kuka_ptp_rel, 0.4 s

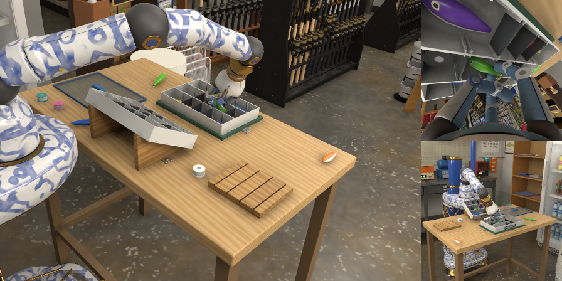R joints 35 66 33 55 1 64 -107, 673 -95 48, 14 49 -86, 3 86 50, 21, tips 0 28 102, 13 6 147, -12 5 146. Torso joints 502. Base. Camera -213 -868 647, 63 56 -53, 70 -72 6

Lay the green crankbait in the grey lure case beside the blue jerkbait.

PTP_REL {A1 -0.12, A2 0.88, A3 -0.13, A4 -0.30, A5 -0.12, A6 -0.48, A7 -0.32}
GRIP(5.7)
